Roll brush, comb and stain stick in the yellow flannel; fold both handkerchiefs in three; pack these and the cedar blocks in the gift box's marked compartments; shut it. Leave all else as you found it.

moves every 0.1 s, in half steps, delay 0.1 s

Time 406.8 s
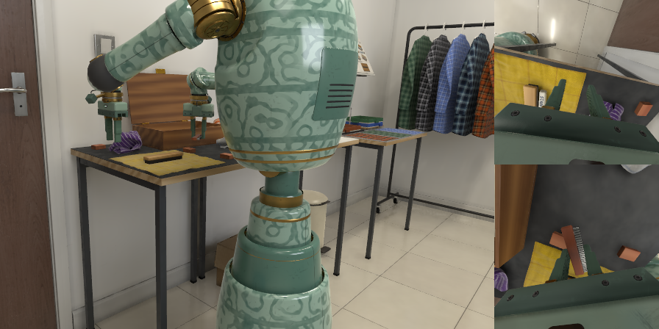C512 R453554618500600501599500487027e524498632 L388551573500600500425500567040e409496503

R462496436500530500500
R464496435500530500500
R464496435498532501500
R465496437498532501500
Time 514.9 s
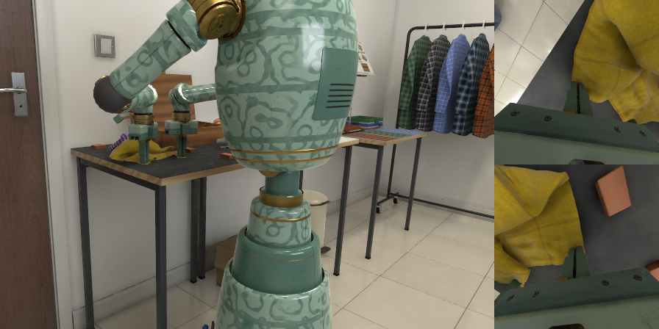C512 R441568598499600500585501553002e509499620 L415568566500600500527500596002e415509494

R534502498502486499500 L502504466500524500500
R537502498500484500500 L501504464500526500500
R536504496499482498500 L504504465499526498500
R535502495499484498500 L506504465499526498500
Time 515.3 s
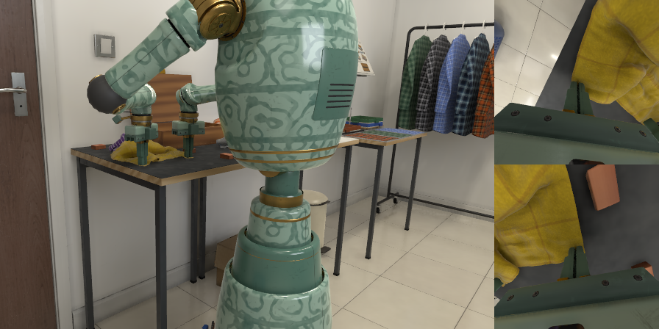C512 R448568598499600500578500562002e514499624 L415568559500600501544499590002e414508487

R535502492500486500500 L508504464500526500500
R535504488500488500500 L512504466498520501500
R534504486499492498500 L515504467497514499500
R533504484499494498500 L517504468499510498500
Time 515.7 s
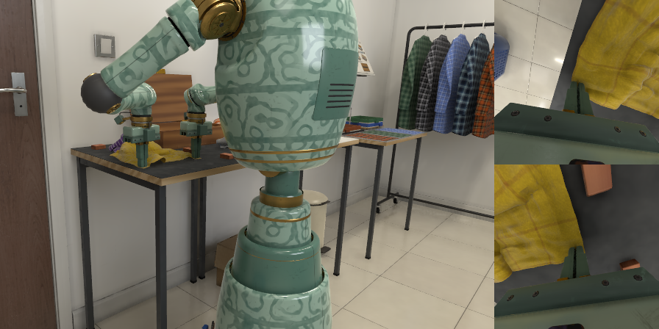C512 R455568596499600500572500570002e519500627 L417568552499600500558500581002e413507481

R530504481499494498500 L520504471500510500500
R531504478499494498500 L521504470500510500500
R531504478500494500500 L522504472499508498500
R531504478 L523504473499508498500
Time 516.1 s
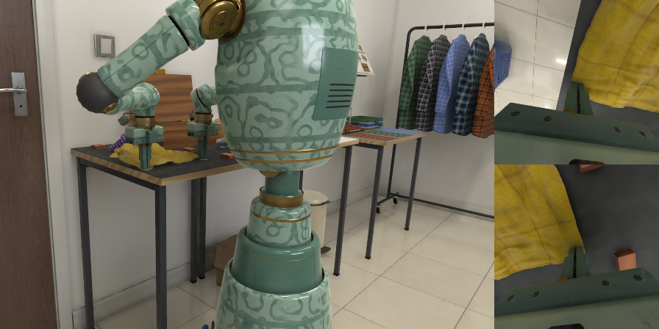C512 R461568592499600500569500573002e522501629 L421568546500600501564500577002e413507475

R529502479499496498500 L523504473497508499500
R529504479 L525504472
R528504477 L525504472
R529504475 L526504474500500500500
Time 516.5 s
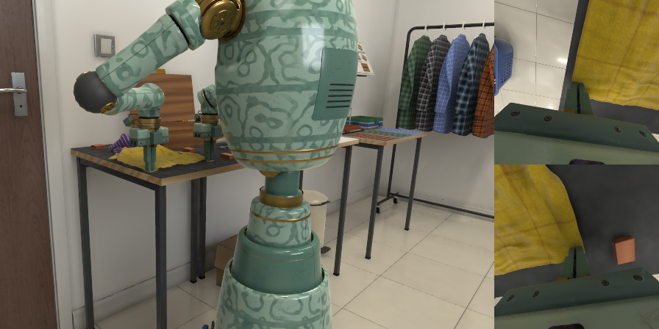C512 R467568588499600500567500574002e525502630 L426568541500600500567500574002e414506470

R527502476 L527504476
R528502477 L526504474
R528504477 L526504474
R527502476 L527504476
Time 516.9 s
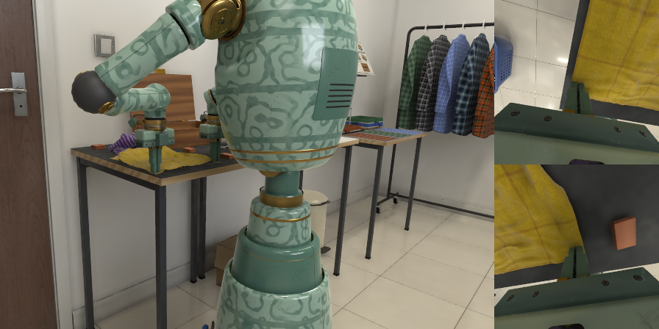C512 R473568583500600500567500574002e527503630 L431568536499600500567500574002e415506466

R527502476 L526502477
R524504478 L522504479
R519504481 L521504480
R515502486 L516504485
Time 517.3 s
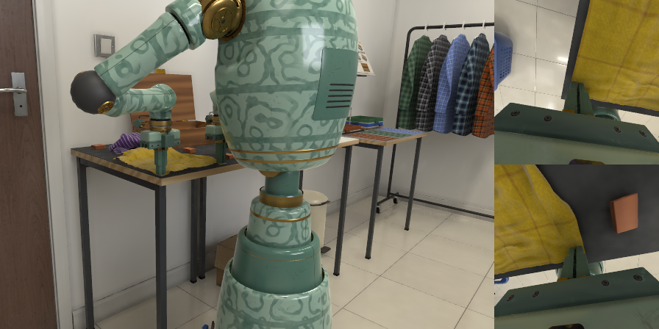C512 R478568578499600500567500574002e528504630 L436568531499600500567500575002e415506463

R512502490 L510502489
L506502494
R503502498
hold
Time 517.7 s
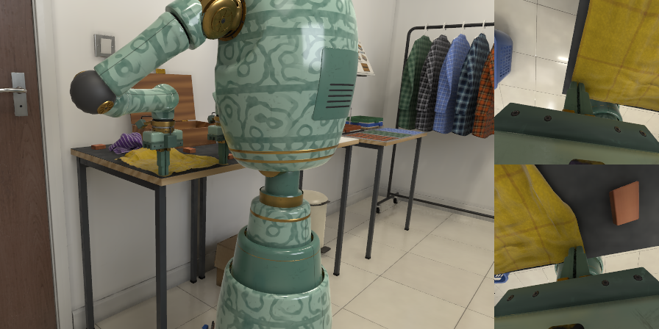C512 R480568576500600500567500574002e529504630 L438568530500600500567500574002e416506461

hold
hold
L500484500
L497464502
L488446515499498498500
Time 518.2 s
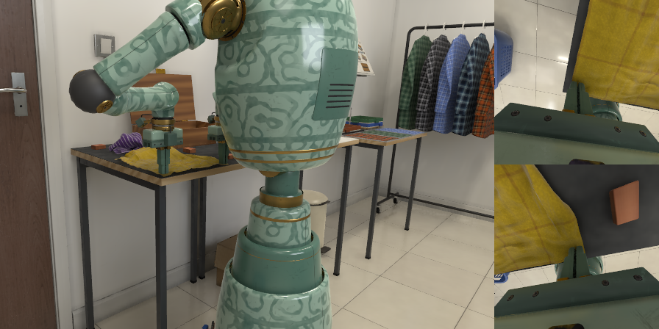C512 R480568576500600500567500574002e528504630 L438565530500600500567500574002e415506461

L484442524
L488462519
hold
hold
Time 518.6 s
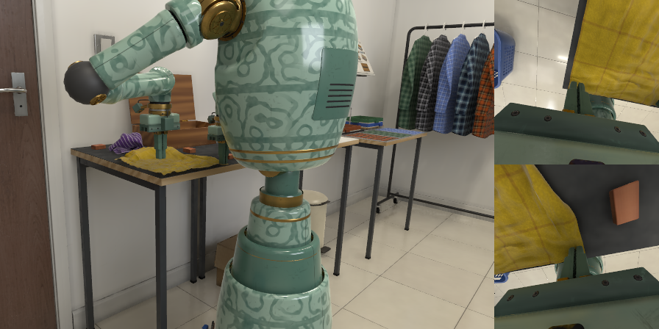C512 R480568576500600500567500574002e529504630 L435556533500600500566500575002e411501465

hold
hold
L489496516500484500540
L478492533500470500540
L469492548500468500534
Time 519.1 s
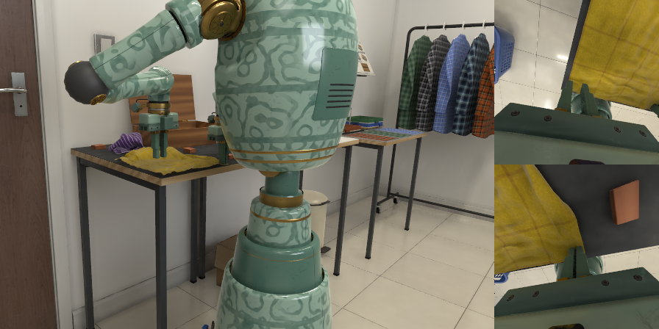C512 R480568576500600500567500574002e529504630 L434555536500600500560500580032e411501466

L464492556500468500500
L462492559500468500500
L462492559501468502500
L462494559501468502500
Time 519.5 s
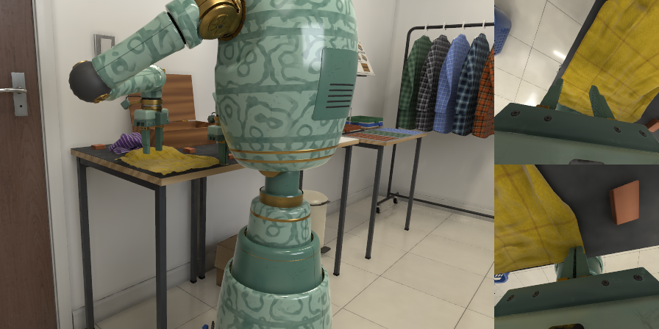C512 R480568576500600500567500574002e529504630 L426554548501600499538500592050e409501476

L461494558500468500500
L461492558500468500500e503502550
L462492559501468502500
L462494559501466502500
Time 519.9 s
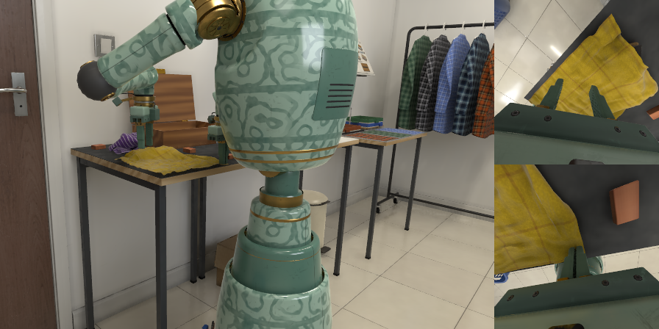C512 R480568576500600500567500574002e528504630 L417553561501600499514500599050e409501488

L462494559501468502500
L462494559501468502500
L464494556501468502500
L467494549501468502500
